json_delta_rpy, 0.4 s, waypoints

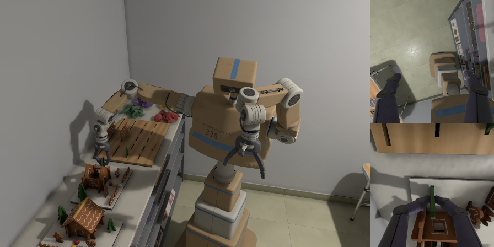R 333 -620 53, 13 3 -99, -29 96 -1, 2, tips 0 -10 145, 0 8 146. L 398 186 401, 0 0 -100, 0 -100 0, 126, tips 0 75 146, 0 -74 147. Base. Camera 1249 364 1094, -76 -39 -51, -47 88 3

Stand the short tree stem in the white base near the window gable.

{"right": {"position": {"x": -0.5, "y": -0.5, "z": -6.2}, "grip": 0.00, "thumb": {"thumb_x": 0.0, "thumb_y": 9.3, "thumb_z": -4.1}, "index": {"index_x": 0.0, "index_y": -13.1, "index_z": -5.6}}, "left": {"position": {"x": -0.5, "y": 0.4, "z": -0.1}, "rotation": {"roll": -0.1, "pitch": -0.1, "yaw": 0.0}}, "base": {"forward": -0.5, "left": -0.1, "turn_left": 0.0}}
